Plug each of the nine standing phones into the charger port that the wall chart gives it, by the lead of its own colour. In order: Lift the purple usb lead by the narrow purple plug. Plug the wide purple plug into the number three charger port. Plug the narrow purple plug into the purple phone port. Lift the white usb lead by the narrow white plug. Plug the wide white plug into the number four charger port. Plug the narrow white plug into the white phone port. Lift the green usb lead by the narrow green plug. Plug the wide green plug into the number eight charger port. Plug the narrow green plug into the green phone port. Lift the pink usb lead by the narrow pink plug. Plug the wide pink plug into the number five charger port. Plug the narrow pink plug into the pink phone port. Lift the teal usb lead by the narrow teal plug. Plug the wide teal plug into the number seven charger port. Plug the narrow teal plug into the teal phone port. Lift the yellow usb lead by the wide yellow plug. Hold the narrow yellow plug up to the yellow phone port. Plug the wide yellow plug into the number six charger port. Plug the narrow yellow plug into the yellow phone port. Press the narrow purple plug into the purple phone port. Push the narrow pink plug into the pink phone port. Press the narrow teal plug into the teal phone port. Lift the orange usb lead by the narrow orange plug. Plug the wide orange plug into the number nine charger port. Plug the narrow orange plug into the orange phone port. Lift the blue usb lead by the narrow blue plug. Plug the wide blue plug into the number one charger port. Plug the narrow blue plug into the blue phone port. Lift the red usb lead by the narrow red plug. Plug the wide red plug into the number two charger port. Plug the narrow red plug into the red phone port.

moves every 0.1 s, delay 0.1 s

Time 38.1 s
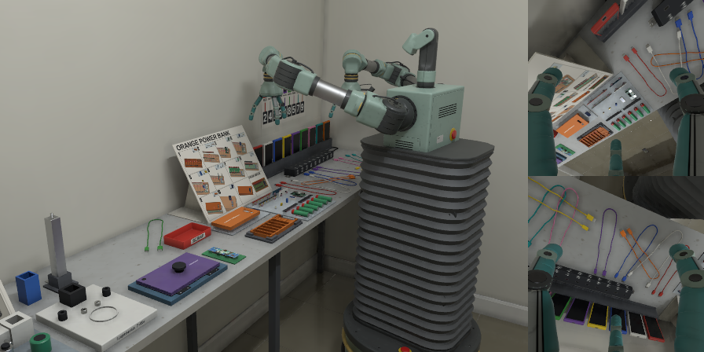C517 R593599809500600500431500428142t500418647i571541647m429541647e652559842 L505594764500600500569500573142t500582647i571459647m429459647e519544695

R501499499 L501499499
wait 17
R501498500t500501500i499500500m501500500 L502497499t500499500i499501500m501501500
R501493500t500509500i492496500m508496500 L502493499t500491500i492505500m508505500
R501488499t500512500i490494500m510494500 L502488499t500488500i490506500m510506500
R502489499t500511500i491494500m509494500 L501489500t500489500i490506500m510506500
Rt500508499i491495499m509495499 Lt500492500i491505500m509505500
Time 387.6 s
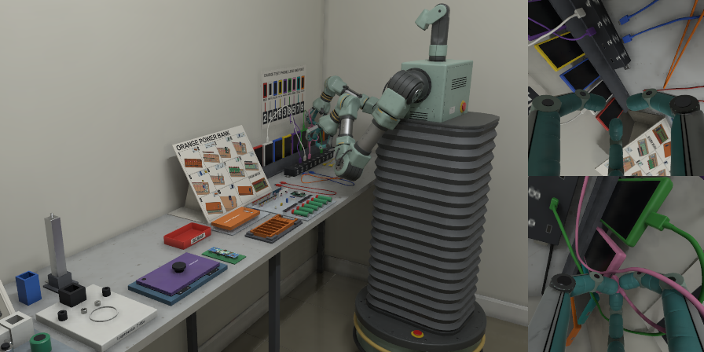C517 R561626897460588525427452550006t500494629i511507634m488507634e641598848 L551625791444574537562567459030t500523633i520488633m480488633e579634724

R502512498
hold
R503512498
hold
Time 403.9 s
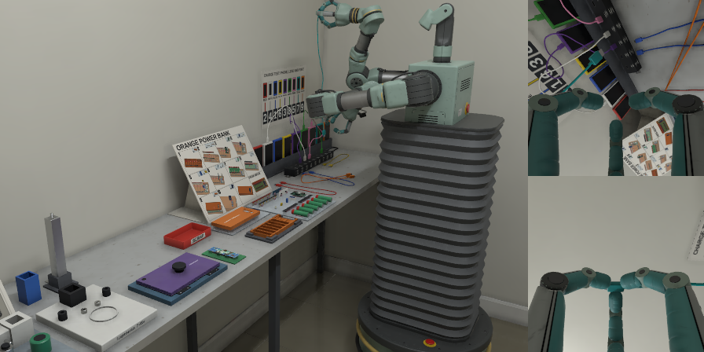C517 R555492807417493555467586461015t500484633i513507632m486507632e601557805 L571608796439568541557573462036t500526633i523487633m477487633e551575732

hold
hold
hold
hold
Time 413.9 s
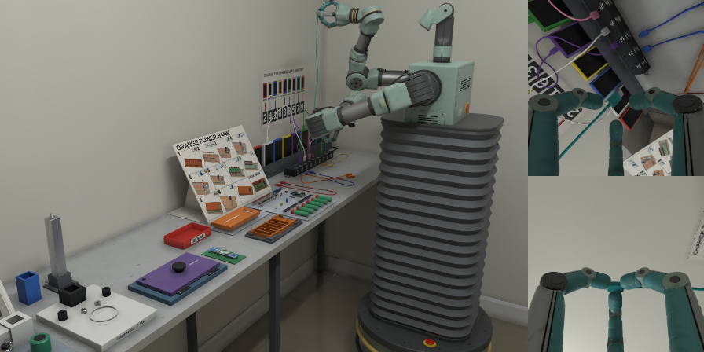C517 R555492806417493555467586461015t500484632i513507632m486507632e601557805 L557619801441565548547576455036t500526633i523487633m477487633e550592718

L492505502
hold
hold
hold
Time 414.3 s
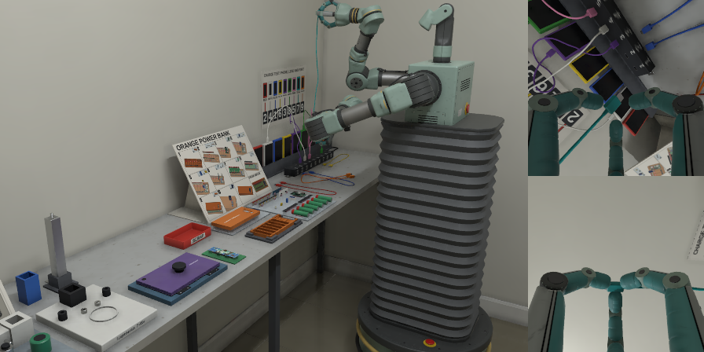C517 R555492806417493555467586461015t500484632i513507632m486507632e601557805 L554621802442564550545576454036t500526633i523487633m477487633e549593716

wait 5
L499500505500499497500t500497500i498501500m502501500
L497502508500498495500t500496499i495502498m505503498
L497501508500498495500t500496500i497501500m503502500
Lt500496500i496502500m504502500
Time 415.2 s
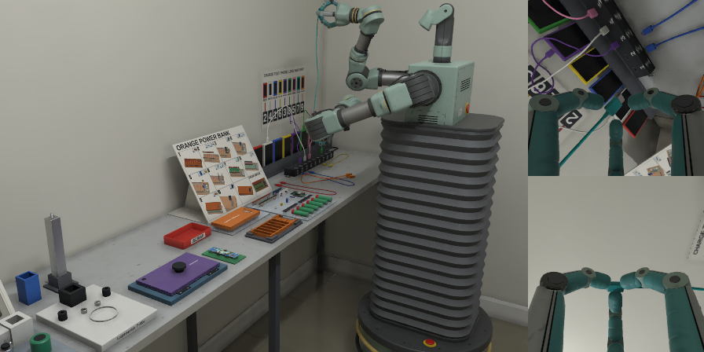C517 R555492806417493555467586461015t500484632i513507632m486507632e601557805 L553622804443566549548575454030t500523632i520488632m480489632e550592717

Li497502501m503502501
Lt500497500
Lt500495497i491505495m509505495
Lt500498500i499501500m501500500
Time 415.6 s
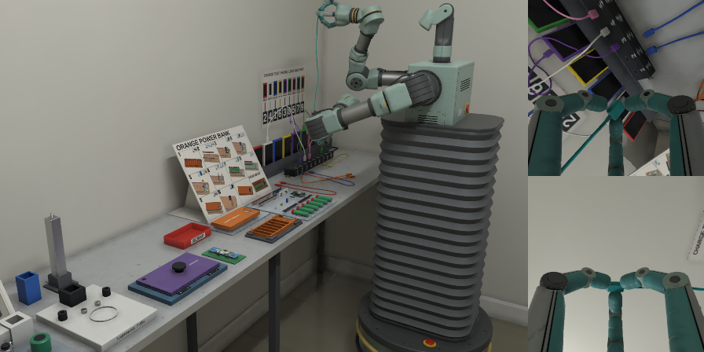C517 R555492807417493555467586461015t500484632i513507632m486507632e601557805 L553622804444567548550574455023t500520633i517490633m483491633e550592717

Lt500496497i494504496m506504496
Lt500501502i502498502m498498502
hold
Lt500502502m497497502
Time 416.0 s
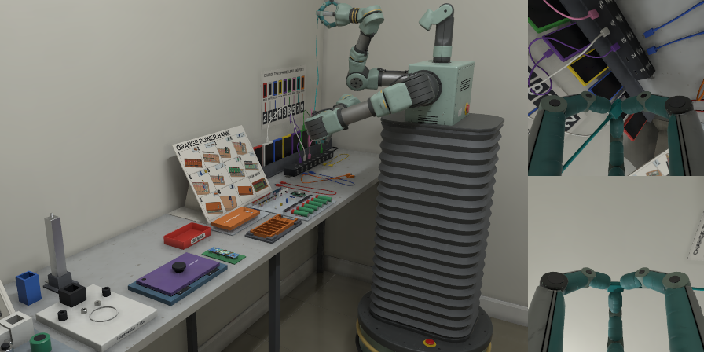C517 R555492806417493555467586461015t500484632i513507632m486507632e601557805 L553622804444567549550574455018t500517631i515492632m485492632e550592717

hold
Lm500499500
Lm501500500
hold
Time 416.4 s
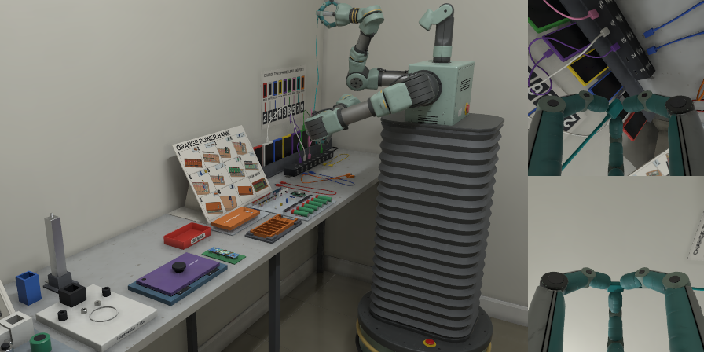C517 R555492806417493555467586461015t500484632i513507632m486507632e601557805 L553622804444567549550574455022t500518633i516490633m483490633e550592717

hold
L500499501
hold
L500499501
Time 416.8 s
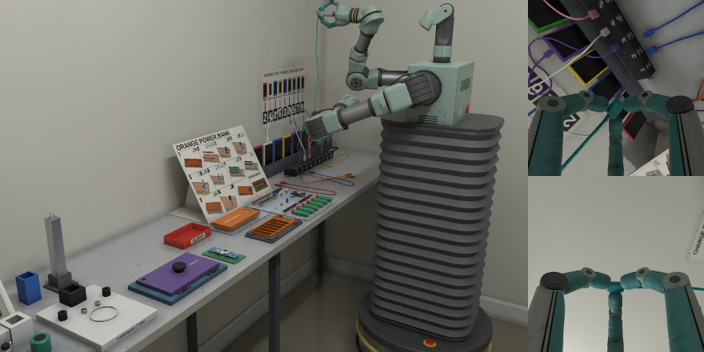C517 R555492806417493555467586461015t500484632i513507632m486507632e601557805 L553622805444567548550574455021t500518633i516490633m484490633e550592717

hold
hold
L501498500
Lt500495500i496503500m504503500
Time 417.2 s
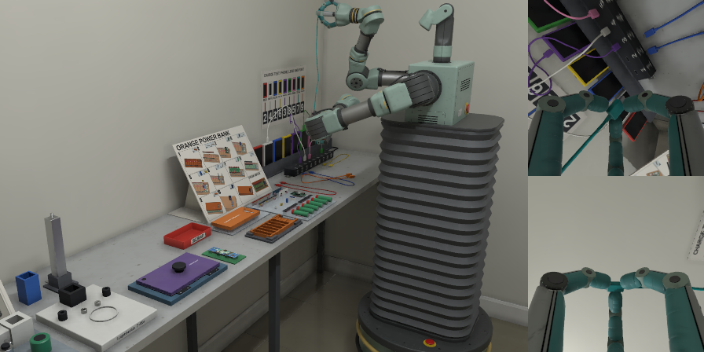C517 R555492806417493555467586461015t500484632i513507632m486507632e601557805 L552622805444567549550574455021t500518633i516490633m484490633e550592717

hold
Lt500495500i495503500m504503500
Lt500496500i500499499m500499499
Ri488494491m511492492 Lt500496500
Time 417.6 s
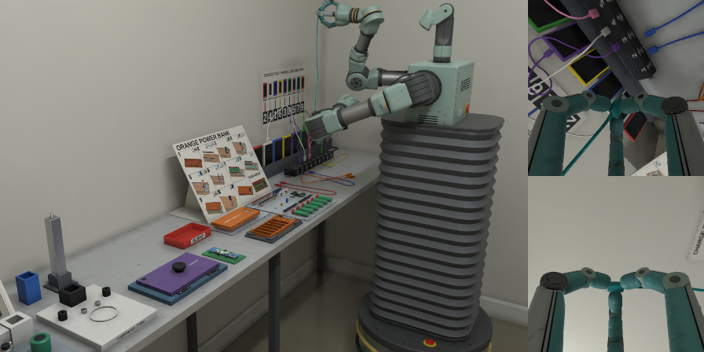C517 R555492806417493555467586461015t500484632i513507632m486507632e601557805 L552622805444567549550574455014t500513633i515492634m486493634e550592717

Lt500498498i493503496m506503496
Lt500492493i484509489m516509489
Lt500487488i477513481m523513481
Lt500486488i476512479m524512479
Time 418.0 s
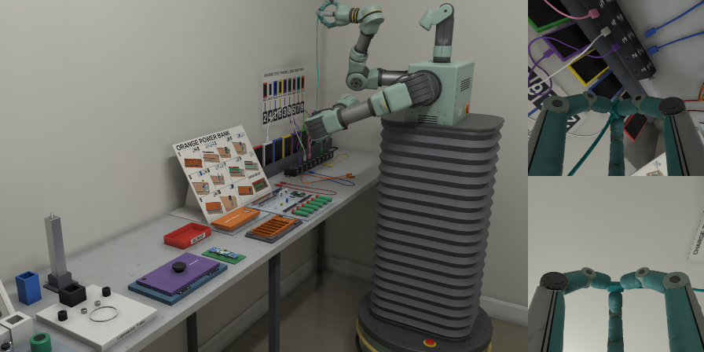C517 R555492806417493555467586461015t500484632i513507632m486507632e601557805 L552622805444567549550574455010t500510631i513494632m487494632e550592717

Lt500486489i477511480m524511480
hold
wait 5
Re504497512
Re509491522
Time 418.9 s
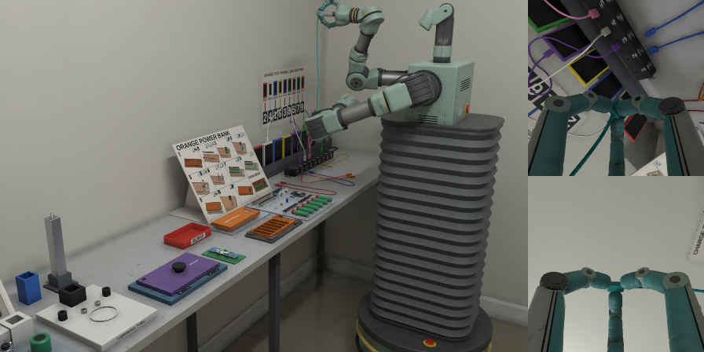C517 R555492806417493555467586461015t500484632i513507632m486507632e601557805 L552622805444567549550574455010t500510631i513494632m487494632e550592717

R502498500e513484533
Re517479539
Re520474540 Lt500487490i476511479m524511479
Re523471540
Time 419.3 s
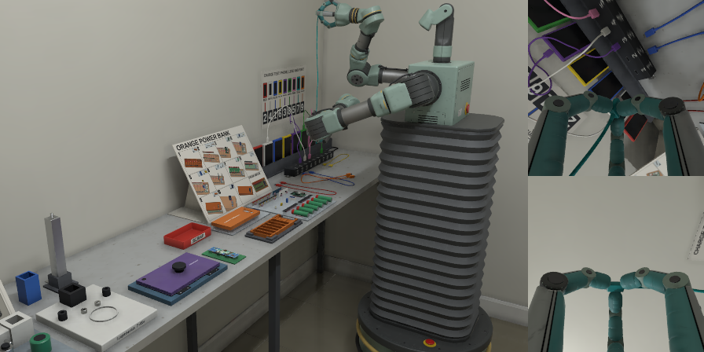C517 R555492806417493556467586462015t500484632i513507632m486507632e605550816 L552622805444567549550574455010t500510631i513494632m487494632e550592717

Re526466538
Re529462536
Re531459533
Re525469524
